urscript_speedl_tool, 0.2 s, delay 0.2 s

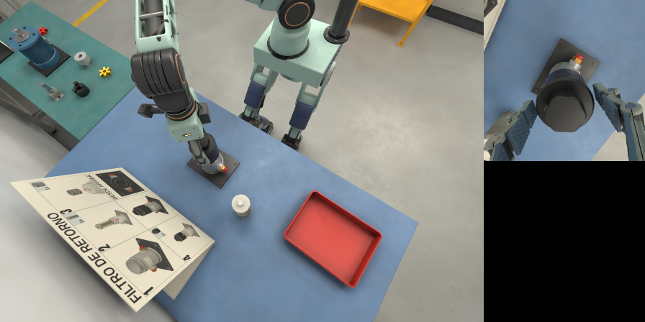R -153 559 260, 0 100 0, -18 0 98, 85. Camera 721, -7 93 35, 100 8 0

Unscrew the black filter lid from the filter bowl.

speedl(in_tool([-0.006, -0.003, 0.002, 0.03, -0.03, 1.70]), a=5)
rq_move(98)
